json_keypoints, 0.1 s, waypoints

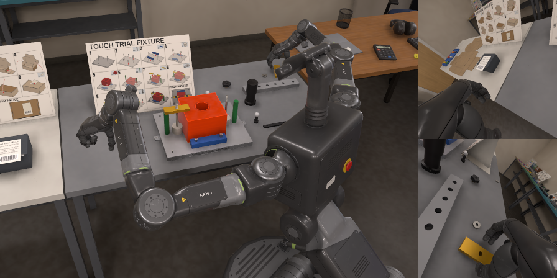R 551 -587 34, 0 0 -100, 76 65 0, 44, tips 15 17 125, 24 76 125, 7 76 125, -10 40 66, -21 39 59. L 523 449 213, 0 0 -100, -89 -45 0, 61, tips 15 -9 125, 24 -85 125, 6 -84 126, -10 -41 66, -22 -40 59. Base. Camera -336 926 1084, 49 -56 -67, -74 -68 4
{"right": {"points": [550.9, -587.4, 154.2, 526.4, -608.2, 34.2, 575.0, -566.6, 34.1], "thumb": [14.9, 16.9, 124.9], "index": [23.9, 75.9, 125.3], "middle": [6.6, 75.8, 125.5], "ring": [-9.9, 39.9, 65.8], "little": [-21.5, 39.2, 59.4]}, "left": {"points": [523.3, 448.7, 332.8, 487.1, 430.7, 212.9, 558.9, 467.2, 212.8], "thumb": [14.9, -8.8, 124.8], "index": [23.7, -84.7, 125.1], "middle": [5.9, -84.2, 125.7], "ring": [-10.0, -40.7, 66.4], "little": [-21.7, -39.6, 59.1]}, "base": [0.0, 0.0, 0.000]}

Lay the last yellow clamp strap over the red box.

{"right": {"points": [550.7, -587.6, 136.9, 530.6, -604.7, 16.9, 570.6, -570.6, 16.9], "thumb": [14.9, 22.8, 124.9], "index": [23.9, 69.5, 125.3], "middle": [6.6, 69.5, 125.5], "ring": [-10.0, 40.8, 65.9], "little": [-21.3, 39.2, 59.5]}, "left": {"points": [523.1, 448.8, 332.9, 487.1, 430.7, 213.0, 558.6, 467.1, 212.8], "thumb": [15.1, -8.2, 124.8], "middle": [5.8, -83.6, 125.7], "little": [-21.7, -39.7, 59.1]}, "base": [-0.2, -0.4, 0.001]}
